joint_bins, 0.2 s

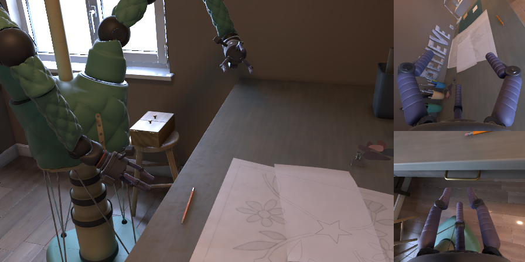R joints -7 44 64 83 144 45 -44, 390 129 122, 38 71 -59, 93 -29 24, 37. L joints 90 24 13 97 64 91 0, 250 580 409, 90 -39 -18, -43 -81 -39, 102. Torso joints 265. Camera 1383 -197 812, -80 41 -44, 47 88 -3

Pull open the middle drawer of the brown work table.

118 138 127 116 141 124 125 93 128 128 128 128 128 128 128 255 128
